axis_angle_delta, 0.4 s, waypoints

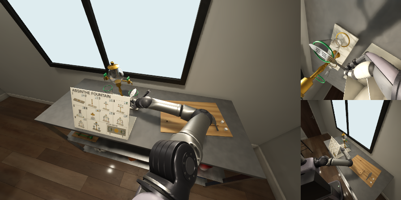R 470 -448 149, 99 -13 -2, -2 1 -100, 1, tips 12 32 105, 19 44 106, 6 46 104, -8 36 47. Base. Head -61 46. Camera 88 -74 682, 34 -61 -72, -88 -48 0

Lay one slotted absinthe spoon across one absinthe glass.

position: 0.0 0.0 0.0; rotation: 0.91 -0.32 -0.25 0.1; gripper: 2.1; thumb: 0.1 -0.9 -0.1; index: 0.1 1.4 0.0; middle: 0.0 0.8 0.1; ring: 0.0 -0.2 0.6
base: 0.0 0.0 0.0
